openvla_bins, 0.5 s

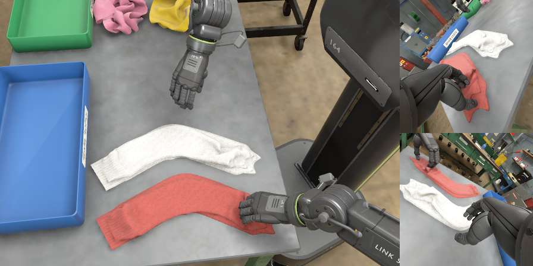R -14 -85 881, -3 52 85, -43 76 -49, 40, tips 13 13 104, 17 66 105, 4 66 106, -10 66 102, -23 68 92. L 132 177 824, -10 50 86, 93 34 -9, 36, tips 13 -15 105, 18 -63 106, 3 -64 105, -11 -64 102, -23 -66 92. Base. Camera 1626, 3 -53 -85

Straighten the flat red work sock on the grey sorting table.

128 128 128 128 128 128 127 128 128 128 128 128 128 128 128 128 128 128 128 128 128 128 127 130 131 128 128 128 117 128 129 127 127 128 127 129 128 128 128 128 128 128 128 128 128 128 128
